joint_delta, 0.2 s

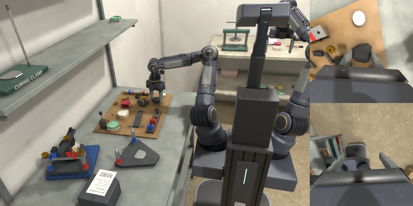R joints -24 19 7 56 -21 115 24, 418 -153 311, 0 0 -100, 0 -100 0, 110. L joints -16 52 -117 103 50 82 -122, 260 507 42, 0 0 -100, -37 -93 0, 56. Torso joints 355. Base. Camera -953 124 799, 81 26 -53, 27 -96 -7

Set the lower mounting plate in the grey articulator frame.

L497495494493493508504494 B500500500
